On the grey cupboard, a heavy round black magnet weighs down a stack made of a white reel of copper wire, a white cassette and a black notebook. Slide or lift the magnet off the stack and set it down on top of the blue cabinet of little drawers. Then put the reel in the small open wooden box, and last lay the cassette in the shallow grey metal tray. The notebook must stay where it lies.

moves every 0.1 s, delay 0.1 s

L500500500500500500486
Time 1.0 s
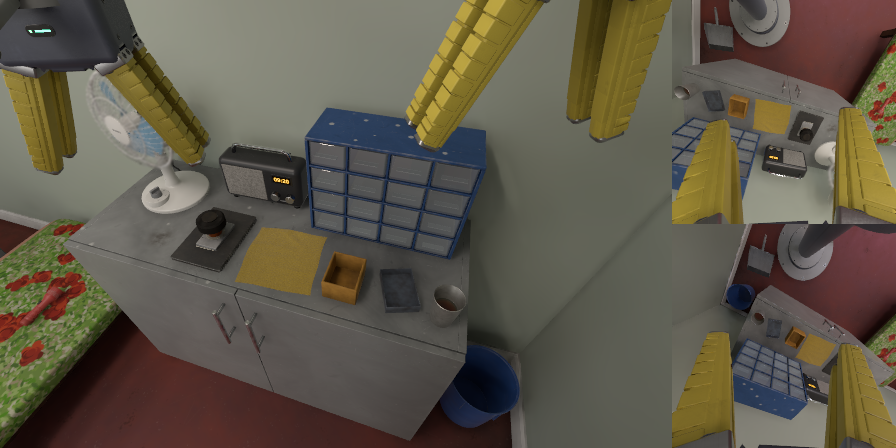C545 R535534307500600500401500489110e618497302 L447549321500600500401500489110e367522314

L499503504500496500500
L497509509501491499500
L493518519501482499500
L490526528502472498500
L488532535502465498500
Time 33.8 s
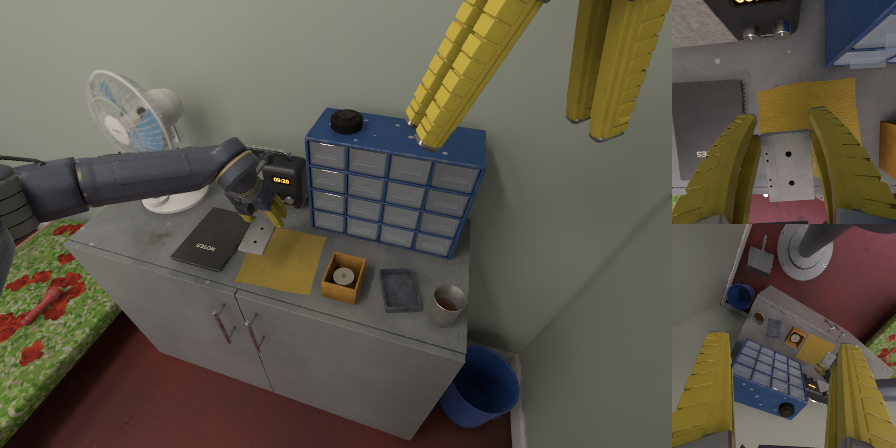C545 R535534307500600500401500489110e618497302 L460644395508593536597500477060e383573331

L547494472503497499500
L547496472504496499500
L546497472504496499500
L546498472504496499500
L547498473503496499500e542495519
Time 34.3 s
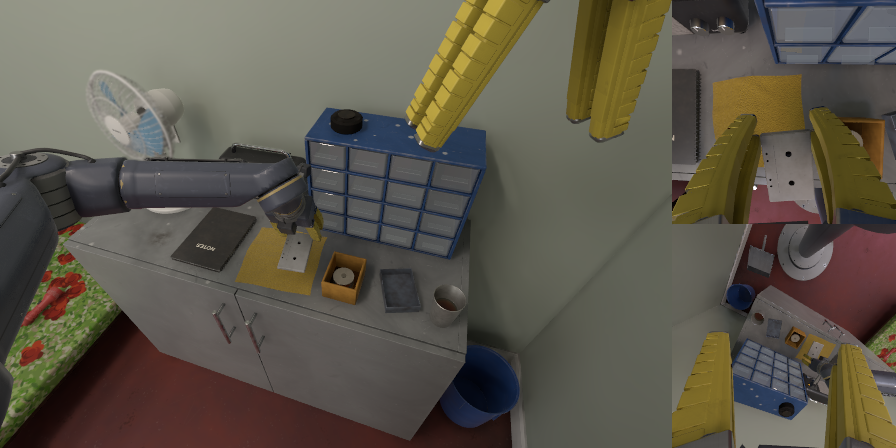C545 R535534307500600500401500489110e618497302 L484641381507590543599500483060e399575339

L544499474503496500500e547481521
L539499477503497500500e547471520
L529500482502498500500e538474514
L519500489e527480509
L509500495e513489504
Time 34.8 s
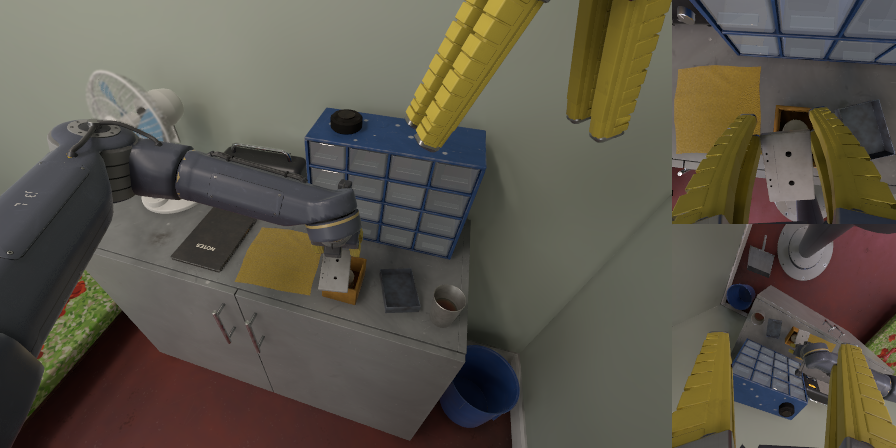C545 R535534307500600500401500489110e618497302 L504641370505587548599500489060e419564347

hold
L500499500500500499500
hold
L500500500
L501501500
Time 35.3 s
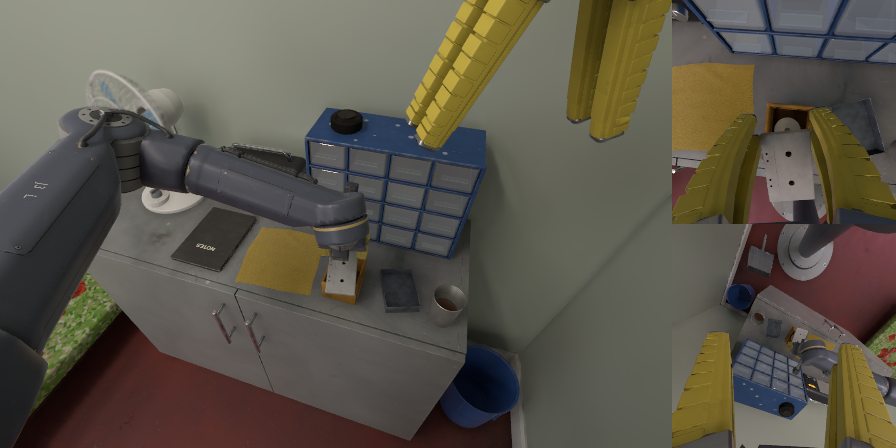C545 R535534307500600500401500489110e618497302 L505641369506587548599500489060e420563347

L507503501500499501500
L516505503500498501500e523496504
L529510505500496500500e539493506
L539513507500495500500e551491506
L546516507500494500500e558501503
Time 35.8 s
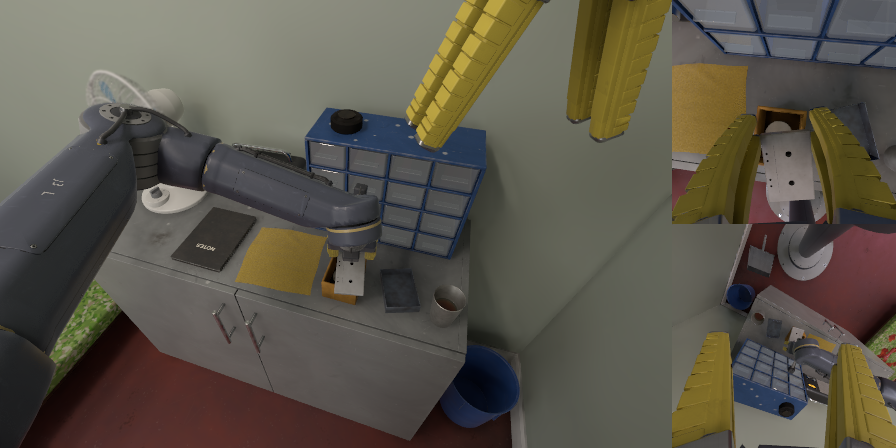C545 R535534307500600500401500489110e618497302 L514644370503587548600500493060e435562350

L549517508500494500500e559505500
L545517507500494500500e555506497
L539517506501495499500e547509495
L527519503501497499500
L515521500
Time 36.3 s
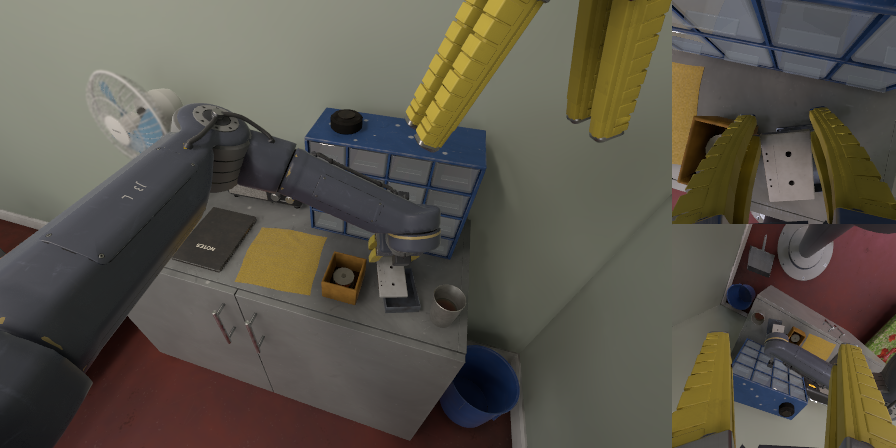C545 R535534307500600500401500489110e618497302 L536653374498587549600500504060e460566348

L505519498
L501516496
L500511495
L500507494
L500503496
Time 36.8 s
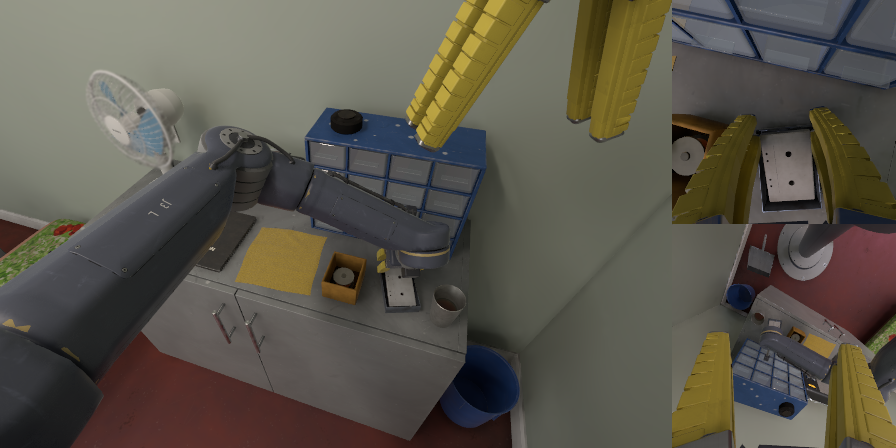C545 R535534307500600500401500489110e618497302 L539661373498587549600500504060e462572347

L500501498500500500511
hold
L500500500
hold
hold
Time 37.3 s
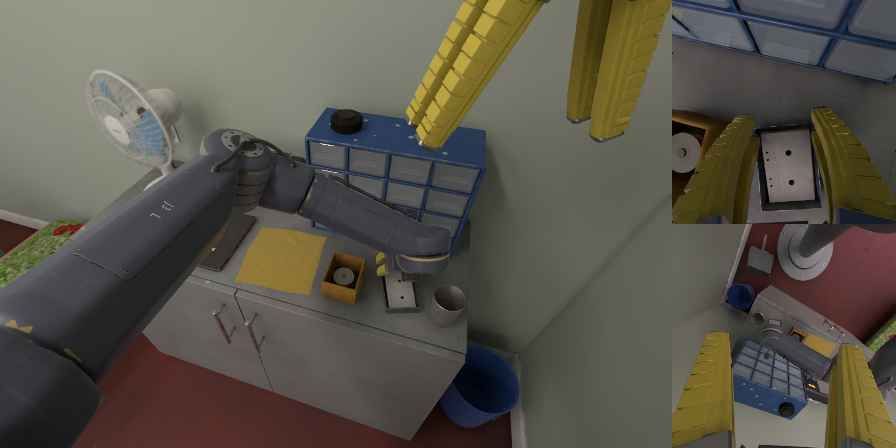C545 R535534307500600500401500489110e618497302 L539662372498587549600500504072e463572347

hold
hold
hold
L500494500
L499486498
L498475496
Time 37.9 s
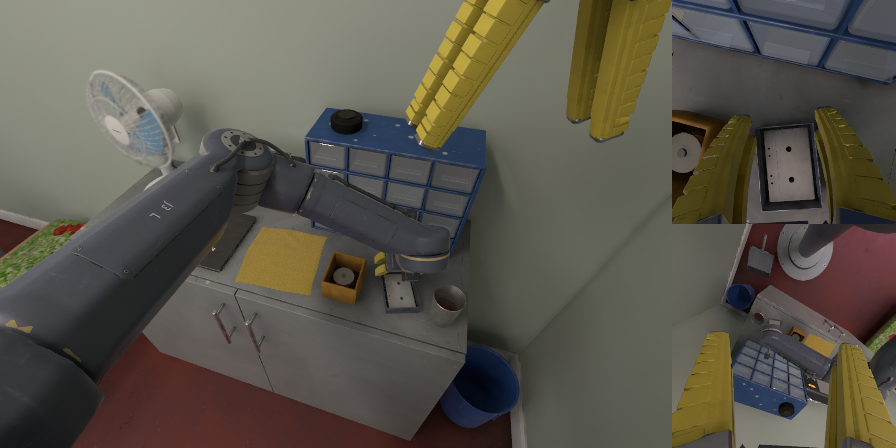C545 R535534307500600500401500489110e618497302 L539660372498587549600500504072e462570347

L496467492500500500528
L494460487
L491458482
L489458479
L488460477
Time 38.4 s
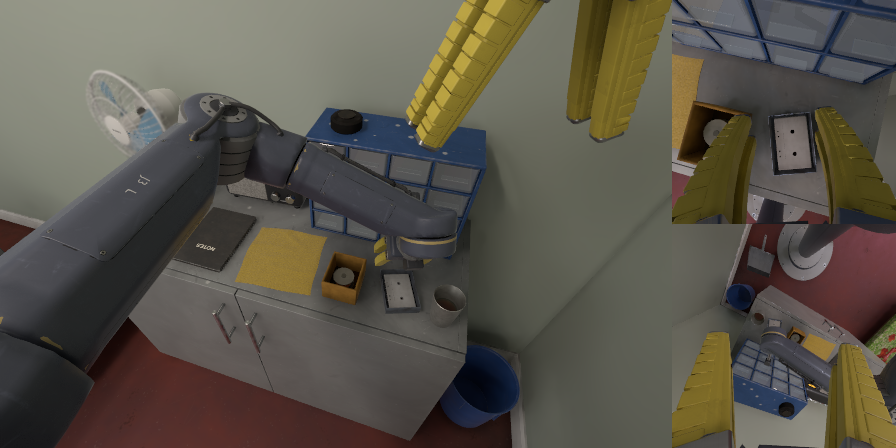C545 R535534307500600500401500489110e618497302 L535641365499587550600499503077e457554349

L489464478
L490469481499499501500
L492477486
L495485490
L498493495
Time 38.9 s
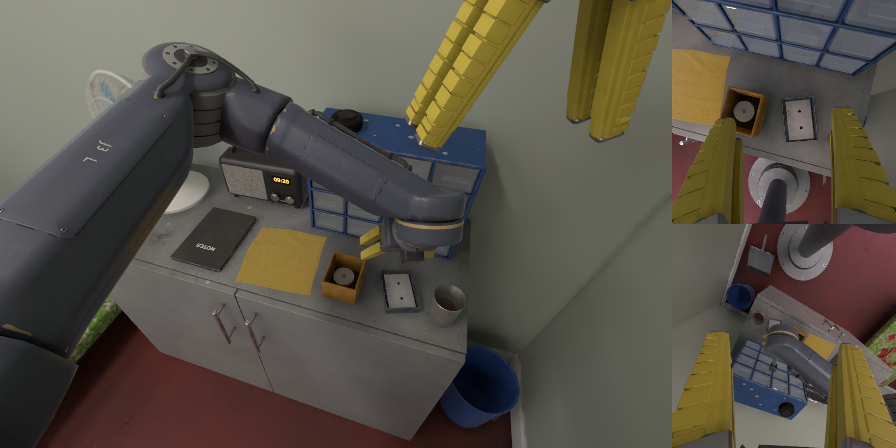C545 R535534307500600500401500489110e618497302 L530625356498587549600500504100e454543349

hold
hold
hold
hold
hold
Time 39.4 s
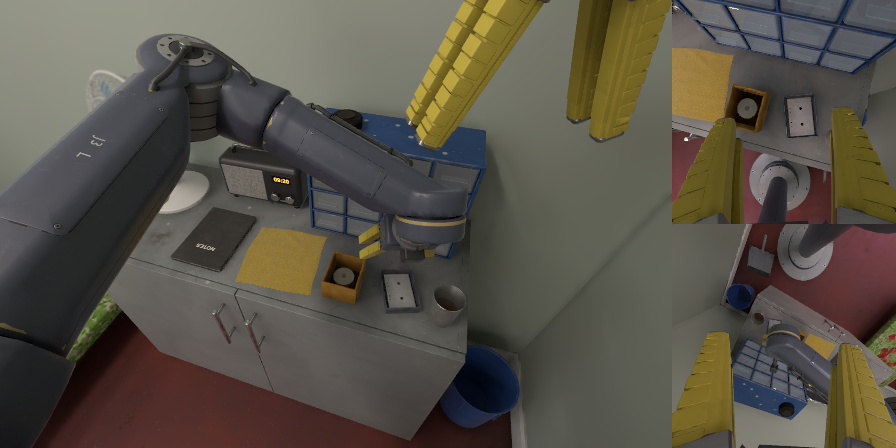C545 R535534307500600500401500489110e618497302 L530624355498587549600500504100e454542349

hold
hold
hold
hold
hold
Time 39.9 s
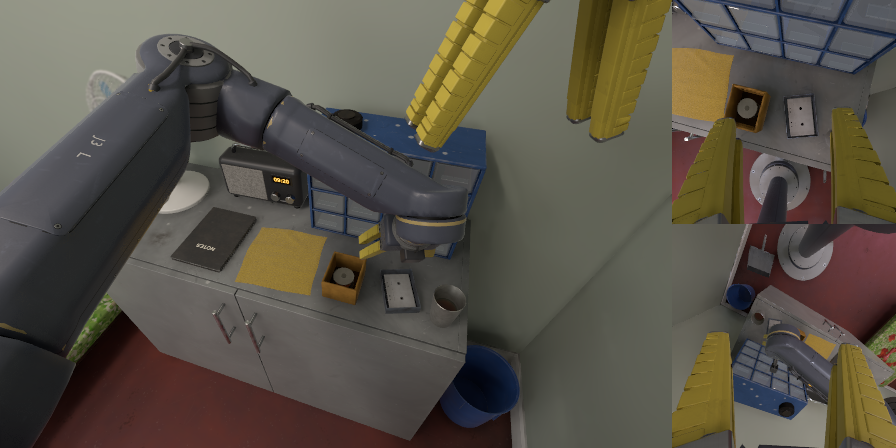C545 R535534307500600500401500489110e618497302 L530624355498587549600500504100e454542349

done
